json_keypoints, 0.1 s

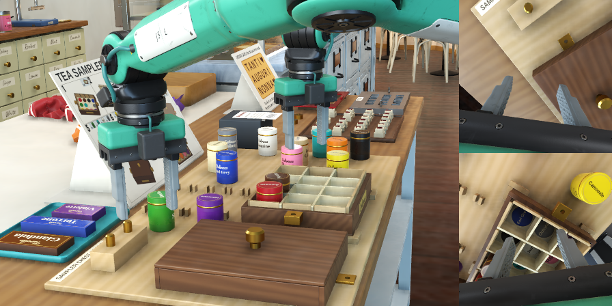R 510 -87 122, 0 0 -100, -76 -66 0, 58. L 641 349 129, 0 -1 -100, -70 -71 1, 63. Base. Camera 231 1196 451, 31 -92 -26, -95 -31 -3
{"right": {"points": [509.0, -87.1, 241.9, 539.1, -61.3, 122.0, 479.9, -112.7, 121.7]}, "left": {"points": [641.1, 350.3, 249.4, 612.0, 319.7, 129.7, 670.1, 378.6, 129.1]}, "base": [0.0, 0.0, 0.000]}

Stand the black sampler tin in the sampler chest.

{"right": {"points": [497.4, -142.6, 241.1, 528.2, -118.6, 121.0, 467.0, -167.5, 121.1]}, "left": {"points": [640.9, 350.5, 249.3, 611.8, 320.0, 129.6, 670.0, 378.9, 129.1]}, "base": [-0.2, 0.0, 0.000]}
